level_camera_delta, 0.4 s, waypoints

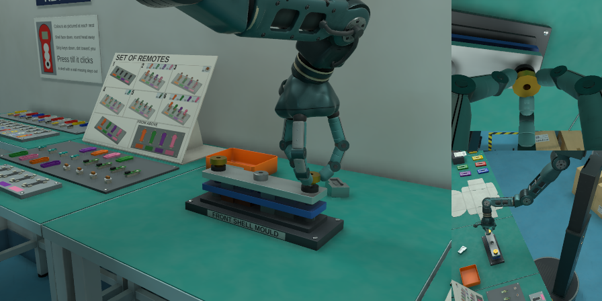R 135 211 657, 7 99 -11, 53 -13 -84, 24, tips 0 -20 151, 17 10 151, -17 10 151. Base. Camera 313, 0 25 97, 100 0 0

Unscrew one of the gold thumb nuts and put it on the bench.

R500499500499403500485t500525486i472483480m529483480 B500500500
